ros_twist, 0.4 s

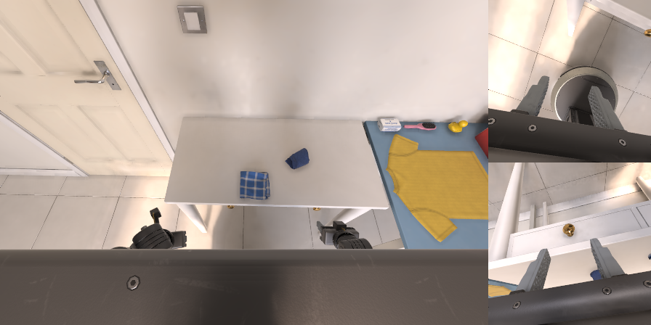R 317 -320 804, 57 -2 -82, 4 100 0, 60. L 252 239 862, 20 5 -98, 13 -99 -3, 59. Base. Head 0 60. Camera 117 0 1626, 50 0 -87, 0 -100 0

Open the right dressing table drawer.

right_twist: {linear: {x: 0.042, y: -0.012, z: -0.104}, angular: {x: -0.01, y: -0.40, z: 0.00}}
right_gripper: {position: 0.057}
left_twist: {linear: {x: 0.000, y: 0.000, z: 0.000}, angular: {x: 0.00, y: 0.00, z: 0.00}}
left_gripper: {position: 0.059}
cmd_vel: {linear: {x: 0.000, y: 0.000}, angular: {z: 0.000}}
head: {pan: 0.00, tilt: 0.00}
